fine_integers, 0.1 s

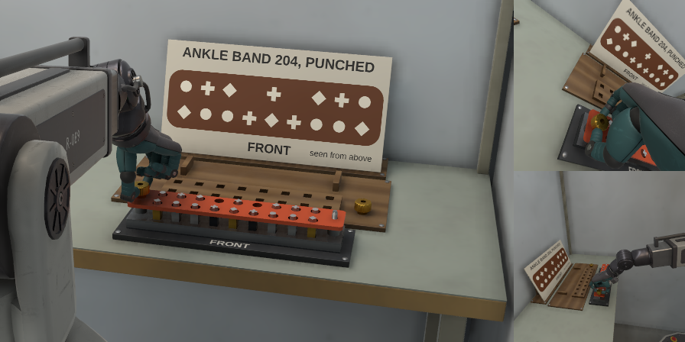R 616 285 46, -1 1 -100, 99 15 -1, 4, tips 17 30 104, 18 65 105, 7 32 70, -8 29 65, -17 31 57. Base. Camera -280 -465 604, 78 48 -41, 53 -84 3
61567,28540,4647,-20445,-23672,9,389,1698,2971,10434,1799,6475,10480,701,3246,7012,-828,2875,6467,-1735,3140,5683,0,0,0

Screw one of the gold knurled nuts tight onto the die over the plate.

61450,28543,4637,-25398,-18577,-27,0,1865,4082,9912,2020,5281,9872,702,3259,7018,-862,2895,6366,-1647,3083,5771,-5,-2,1
